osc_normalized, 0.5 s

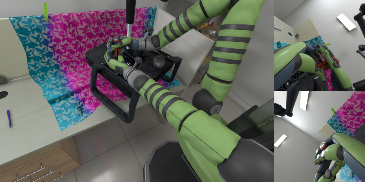R 353 -614 451, 91 41 -4, 41 -91 0, 0, tips 16 42 146, 23 51 141, 6 42 142. L 303 -654 412, -42 -91 -1, -91 42 5, 33, tips 15 -16 147, 24 -64 145, 7 -62 146. Camera 537 -124 785, -39 -52 -76, -87 49 11

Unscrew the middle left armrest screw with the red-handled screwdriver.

[0.000, 0.000, 0.000, 0.000, 0.000, 0.000, 1.00, 0.000, 0.000, 0.000, 0.001, 0.006, 0.005, -0.003, -0.005, -0.009, -0.053, -0.099, 0.009, -0.033, -0.050, 0.067, 0.12, 0.000, 0.065, -0.007, -0.004, -0.068, -0.003, 0.001, -0.063, -0.008]
